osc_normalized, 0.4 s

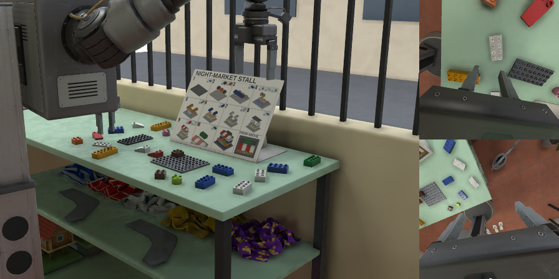R 459 -292 363, 0 0 -100, 0 -100 0, 110. L 367 426 73, 0 -1 -100, 96 27 0, 44. Base. Camera -402 -1291 560, 56 78 -27, 81 -59 0

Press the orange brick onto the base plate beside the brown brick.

[0.000, 0.002, 0.001, 0.000, 0.000, 0.000, -1.00, -0.300, 0.540, -0.030, 0.007, 0.000, 0.069, 0.21, 0.000, 0.000, 0.000]
